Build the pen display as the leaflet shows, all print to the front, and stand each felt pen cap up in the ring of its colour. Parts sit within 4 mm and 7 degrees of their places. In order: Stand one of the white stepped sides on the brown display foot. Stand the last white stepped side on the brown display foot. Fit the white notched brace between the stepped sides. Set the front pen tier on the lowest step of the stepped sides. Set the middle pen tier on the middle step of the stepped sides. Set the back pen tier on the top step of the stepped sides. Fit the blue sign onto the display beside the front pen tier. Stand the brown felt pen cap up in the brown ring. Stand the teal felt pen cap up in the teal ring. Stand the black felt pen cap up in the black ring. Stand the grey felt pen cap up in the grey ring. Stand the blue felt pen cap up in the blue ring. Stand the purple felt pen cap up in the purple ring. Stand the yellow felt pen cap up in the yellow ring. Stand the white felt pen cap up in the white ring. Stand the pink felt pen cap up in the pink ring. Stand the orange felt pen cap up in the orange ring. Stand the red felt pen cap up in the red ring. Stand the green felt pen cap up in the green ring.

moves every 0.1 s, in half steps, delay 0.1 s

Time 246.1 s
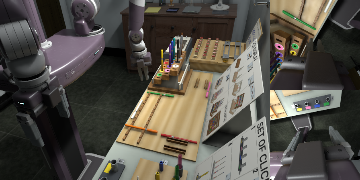C534 R442596350500600500467500406094e421481383 L498647486508600501401508511016e490520486

L489510459508528506500
L490510453505516503500
L488512447502508501500
L487512443
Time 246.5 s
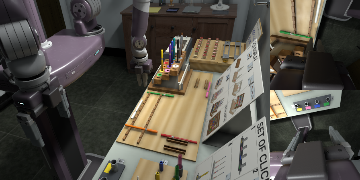C534 R442596350500600500467500406094e421481383 L496649477502600506405500532016e495522473

L488514439
L486516440
L486518440
L484520440
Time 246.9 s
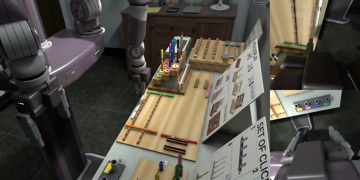C534 R442596350500600500467500406094e421481383 L493653464502600507406499534016e492525459

L485524450
L486526464
L491518482
hold
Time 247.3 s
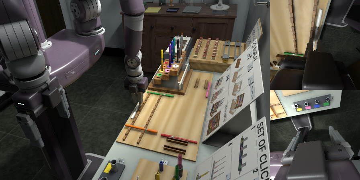C534 R442596350500600500467500406094e421481383 L490658454502600507406499534016e488531449

hold
hold
hold
hold
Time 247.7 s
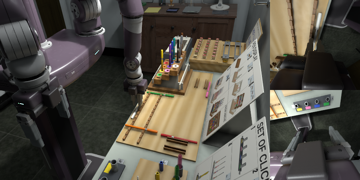C534 R442596350500600500467500406094e421481383 L490659453502600506406499534016e488532449

hold
hold
hold
L501498504
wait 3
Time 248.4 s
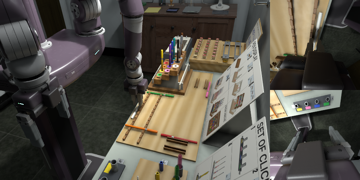C534 R442596350500600500467500406094e421481383 L490659453502600506406500533016e488531450

L499500519499500504500
L499500535496498507500
L505498542490496501500
L514498544490496492484
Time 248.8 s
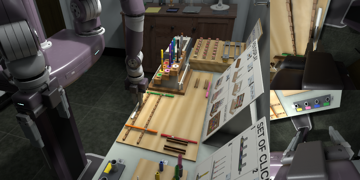C534 R442596349500600501467500406094e421481383 L490659455500600506406498533016e489532454

L522500552498500492500
Re500502500 L525506557507502496500e550504518
L522516546510502497500
L514524529508502500500
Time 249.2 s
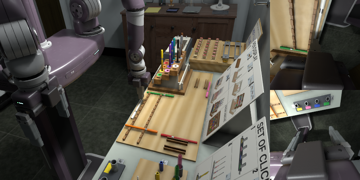C534 R441596350500600500467500406094e421481383 L495659466503600502405502532000e489532466

L504522515
L497514505502500499500
L492506500
L487502497
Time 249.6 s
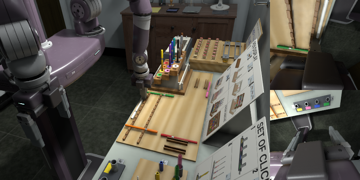C534 R442596350500600500467500406094e421481383 L497663470503600505406501533000e494536467

L484500494
L484498494
L484498494
L484500494
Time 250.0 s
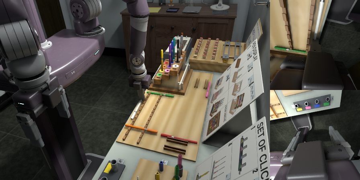C534 R442596350500600500467500406094e421481383 L494664469503600506406501533000e492536465

L484500496
L486498495
L486500493
L486500493
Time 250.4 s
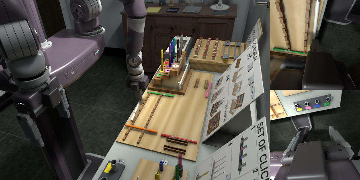C534 R442596350500600500467500406094e421481383 L491664467503600506406501533000e490536463

hold
L496498501
hold
hold
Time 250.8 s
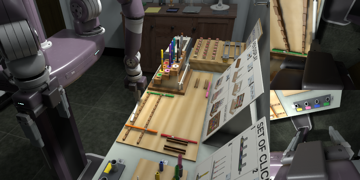C534 R442596350500600500467500406094e421481383 L489664466503600506406501533000e488537462

hold
L496478499502488508500
L492458492504478514516
L488464476495474503500
L484482463487474489500
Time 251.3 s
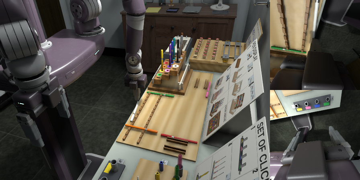C534 R442596350500600500467500406094e421481383 L489661466500600507404498527000e490532461

L482492463493484487500
L484494471505498497500
L492496471515506500500
L500500467518508499500
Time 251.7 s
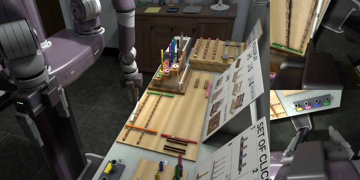C534 R441595350500600500467500406094e421481383 L485657459503600504401503514016e481530458

L506506467516506498500
L513510472510502499500
L512506482504500499500
L505502495
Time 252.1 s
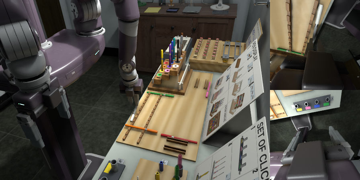C534 R442596349500600500467500406094e421481383 L487658452504599516402501518016e486532440

hold
L500498500500500500500
hold
hold
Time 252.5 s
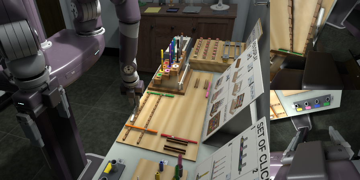C534 R442596350500600500467500406094e421481383 L487658451504599516402501518016e487532438

hold
hold
L500502506500504500500
L500506508500506500500
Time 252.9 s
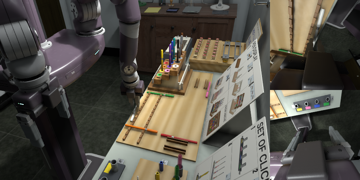C534 R442596350500600500467500406094e421481383 L487658451504599516402501519016e487532438

L502510506
L501512502
L498512501
L498512501
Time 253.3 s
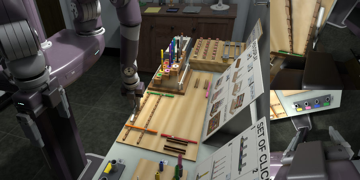C534 R442596350500600500467500406094e421481383 L488661452504599516402501521016e487534438

L501512502
L499510502
L499508502
L501506502
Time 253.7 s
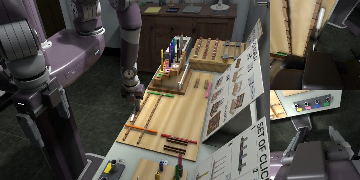C534 R442596350500600500467500406094e421481383 L487663452504599517402501521016e488537438

L501504502
hold
L501504502500500500484
hold
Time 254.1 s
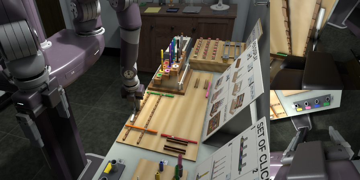C534 R441596350500600500467500406094e421481383 L487663452505599516402501521016e488537438

hold
hold
hold
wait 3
L501472502
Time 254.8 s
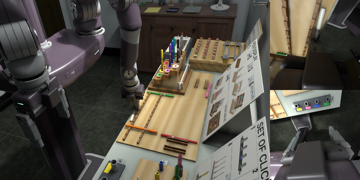C534 R441596350500600500467500406094e421481383 L487663452504599516402501521008e488537438

L505438503497496495500
L521414511490474476500
L539408523483452457500
L552412534477436450500
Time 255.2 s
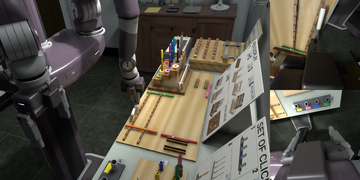C534 R442596349499600501467500406094e421481383 L490653452511599513401509513008e484526442

L560420540472428449500
L566426547471426452500
L569430550469426452500
L568436554465426453500
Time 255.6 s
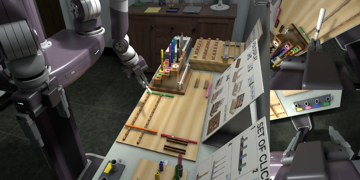C534 R441596350500600501467500406094e421481383 L502635460540591507416540462008e476513457

Re498500501 L565438557463426452500e476488552
L564440562463428452500e486494541
L562446564463428452500e503500526
L563456566461430452500
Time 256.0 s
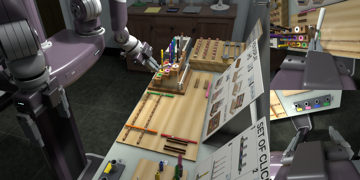C534 R442596350500600500467500406094e421481383 L516623471563576513464544418008e472510468

L565466568460432451500
L569482565460434449500
L569498558460440451500
L561510544472460464500
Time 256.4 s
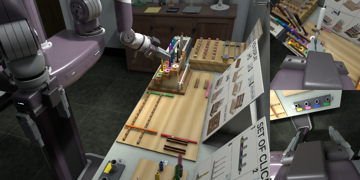C534 R442596350500600500467500406094e421481384 L530616485577557528521519404008e476515472

L549514530484478479500
L527510518493490489500
hold
hold
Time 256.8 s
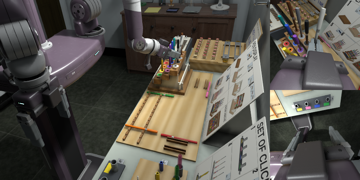C534 R442596350500600500467500406094e421481384 L540619492580547537542500409008e482523474

hold
hold
L501500502
hold
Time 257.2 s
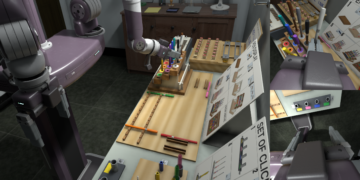C534 R442596350500600500467500406094e421481384 L540619492580547537542500409008e482523474

hold
L498506501
L500514500498502501500
L500514500
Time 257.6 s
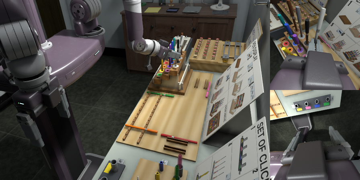C534 R442596350500600500467500406094e421481384 L540620492580547537542500409008e482524474

L501508502500500500500
L499504502502500493500
L498502501507500486500
L493502498511500479500e516544473
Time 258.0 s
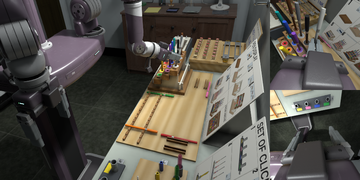C534 R442596350500600500467500406094e421481384 L540622492582544537542499409008e483527474

L488502495511500472500
L489504497510500477500e517552471
L491504498506500484500
hold
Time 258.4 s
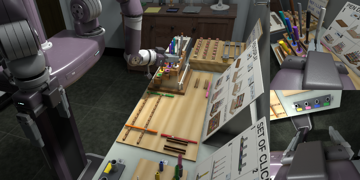C534 R442596350500600500467500406094e420481384 L539623491587528540542500409008e486537468

L496500501501500498500
hold
L499498502
hold
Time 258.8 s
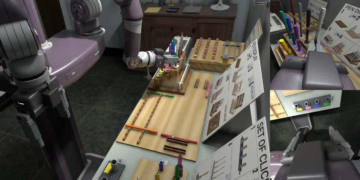C534 R442596350500600500467500406094e420481384 L538623491588525540542500409008e487539467

hold
L498506501501500496500
L494512500503500489500
L494514500505500488500
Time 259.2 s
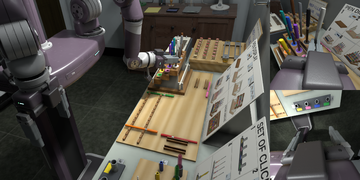C534 R442596350500600500467500406094e420481384 L538624491588523540542499409008e487540466

L496512499504500493500
L498508501501500496500
L498502501499500498511
hold
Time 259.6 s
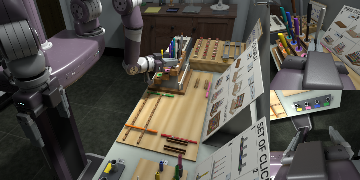C534 R442596350500600500467500406094e420481384 L538626490589518541542499409008e487547465

hold
hold
hold
hold
